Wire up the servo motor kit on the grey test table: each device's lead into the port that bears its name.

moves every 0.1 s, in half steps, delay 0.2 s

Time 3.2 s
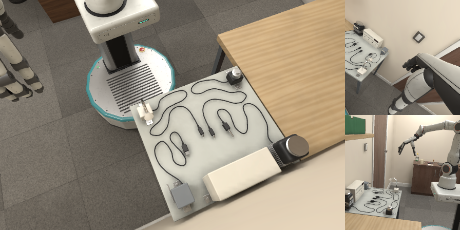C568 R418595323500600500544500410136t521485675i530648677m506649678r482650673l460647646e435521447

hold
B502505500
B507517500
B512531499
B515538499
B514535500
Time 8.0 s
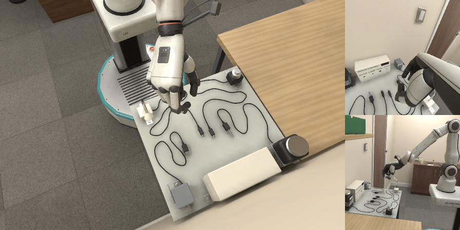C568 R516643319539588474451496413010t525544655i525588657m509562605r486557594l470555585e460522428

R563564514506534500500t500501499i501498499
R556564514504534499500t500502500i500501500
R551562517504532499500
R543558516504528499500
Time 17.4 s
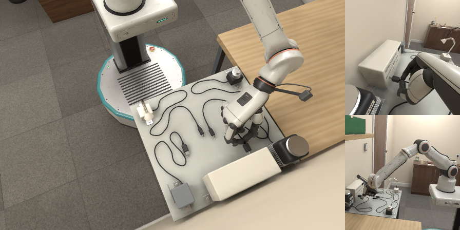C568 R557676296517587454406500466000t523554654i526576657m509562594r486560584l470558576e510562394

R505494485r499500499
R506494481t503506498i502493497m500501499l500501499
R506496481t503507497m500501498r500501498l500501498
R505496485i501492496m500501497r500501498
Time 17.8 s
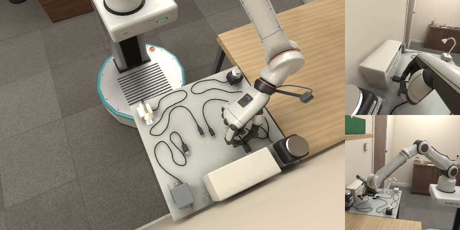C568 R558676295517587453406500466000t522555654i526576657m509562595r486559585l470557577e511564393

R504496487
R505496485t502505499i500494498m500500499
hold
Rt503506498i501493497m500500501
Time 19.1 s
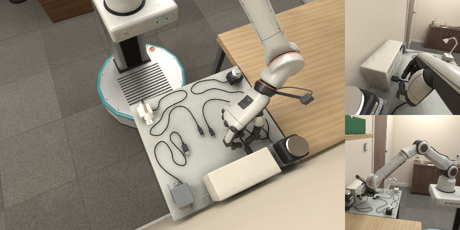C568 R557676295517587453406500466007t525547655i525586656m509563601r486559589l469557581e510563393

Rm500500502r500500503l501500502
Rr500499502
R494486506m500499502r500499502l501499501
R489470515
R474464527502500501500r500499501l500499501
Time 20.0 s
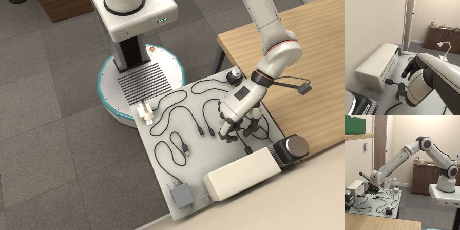C568 R551670301517588455406500465008t525546655i525588657m509562605r486557594l469555585e503551398

R413498551506498502500
R419502547506498502500
R427508543505498504500
R442518536505498504500
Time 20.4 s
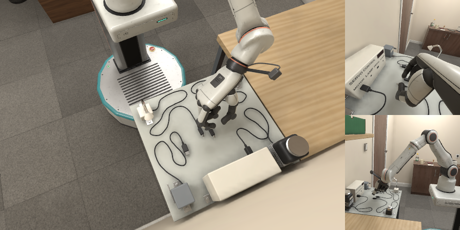C568 R532669313517589458407500463008t525546655i525588657m509562605r486557594l469555585e493540404

R453526529
R464528520503500503500
R474524515
R482516511
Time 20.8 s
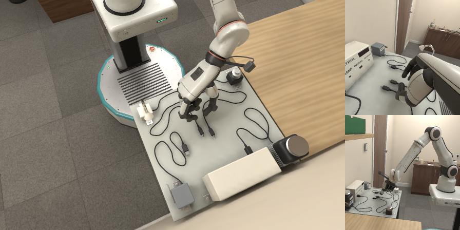C568 R521673319517590460408500461008t525546655i525588657m509562606r486557594l469555585e490538406

hold
hold
R500498500
hold
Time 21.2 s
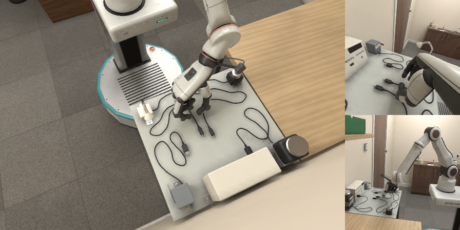C568 R517677322516591461408499461008t525546655i525588657m509562606r486557594l469555585e490538405

hold
hold
R506512483500498500500
R515528467
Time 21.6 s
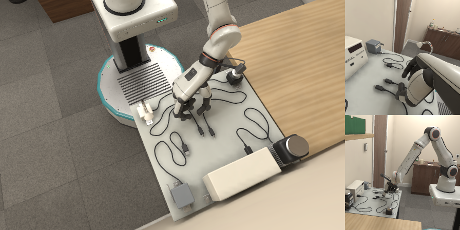C568 R518677322515591461408499461008t525546655i525588657m509562606r486557594l469555585e491538405

R513536468
R508532482501500498500
R503524492
R500516500
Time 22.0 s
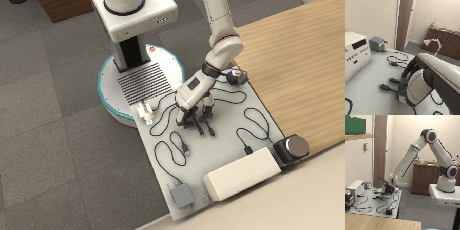C568 R521684316516591462408499461008t525546655i525588657m509562606r486557594l469555585e495544399

R497508501
hold
R497502501
hold
Rt500502500i500498500
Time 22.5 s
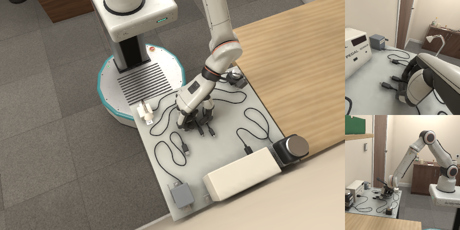C568 R521686315516591462408500460007t525546654i525587656m509562606r486557594l469555585e496545398

Rt500504500i500496500
hold
Rt499503501i500496501
Rt499503501i500496501
Ri500496500
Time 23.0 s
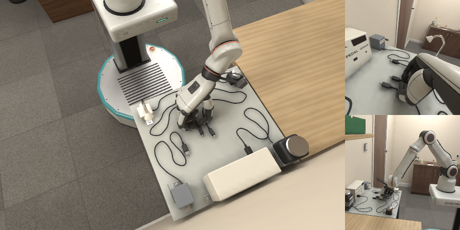C568 R521686315516591462408500460003t525549654i526584656m509562605r486557594l469555585e496545398

Rt499503500i500495500
Rt499503500i500495500
Rt499504500i500495500
Ri501495500
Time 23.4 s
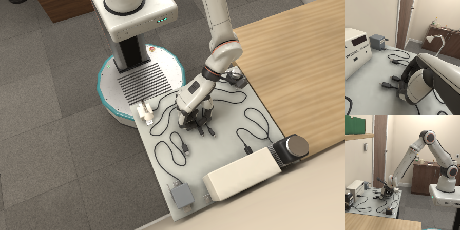C568 R521686315516591462408500460000t525553654i526578657m509562605r486557594l469555585e496545398

Rt500504500i501495499
Rt500501499i501498499l501500499
Rt500504498i501496497m500500497r500500497l501501497
Rm500500496r500500496l501501496
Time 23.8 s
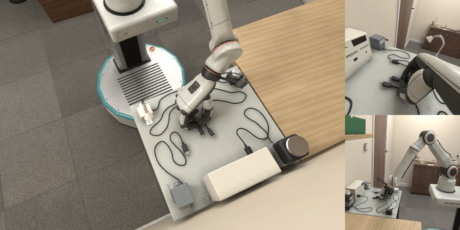C568 R521686315516591462408500460000t525554655i527576657m509562605r486557594l470555585e496545398

Ri500496498m500500495r500500496
Rm500500496r500501497l500501497
hold
R497500501
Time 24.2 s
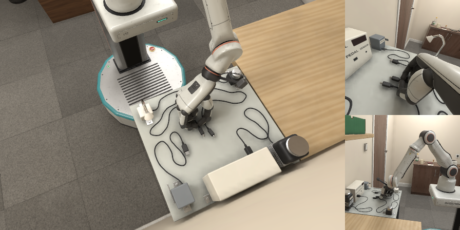C568 R521686315516591462408500460000t525554654i526576657m509562600r486557589l470556580e496545398

R497488501m500500499r500501498
R497472501
R500454500m500500498l500500499
R506444496m500500497r499501498l500500498
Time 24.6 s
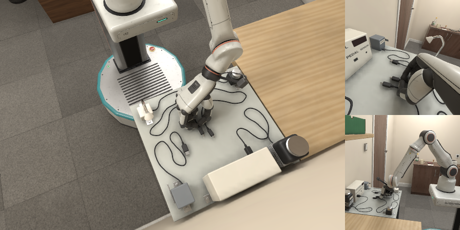C568 R521685315516591462408500460000t525554654i526576657m509562599r486558587l470557579e495545399

R525450483498500499500m500500496r499501497l500501497
R545460466m500501497
R557476460498502499500i501496498
R563486458496502499500t500504498m500501498r500501498l501500498
